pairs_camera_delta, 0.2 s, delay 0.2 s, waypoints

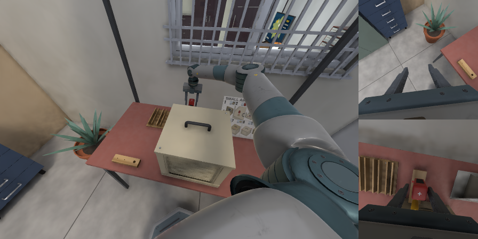R 92 -122 928, 0 69 72, 98 14 -12, 65. L -619 241 324, -34 44 83, 61 -57 55, 69. Base. Camera 775, 0 -69 -72

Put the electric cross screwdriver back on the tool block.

R: position x=+5 y=-46 z=-87 rotation rx=+7.3 ry=-0.7 rz=+0.8 grip=+29 | L: position x=+0 y=+0 z=+0 rotation rx=+0.0 ry=+0.4 rz=+0.4 | base forward=+0 left=+0 turn_left=+0.0
